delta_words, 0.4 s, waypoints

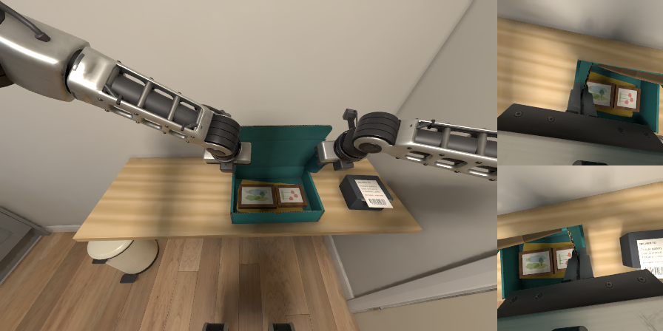R 229 352 369, -2 85 53, 100 -2 7, 2. L -51 351 363, 0 85 53, 100 2 -3, 2. Base. Head 0 45. Camera 547, 0 71 71, 100 0 0

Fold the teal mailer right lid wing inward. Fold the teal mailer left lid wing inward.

R left 4 down 37 near 31 tipaway 17 cw 5 tipleft 3 close 2 L right 6 down 37 near 31 tipaway 17 ccw 6 tipright 3 close 2 B501500500 E501500
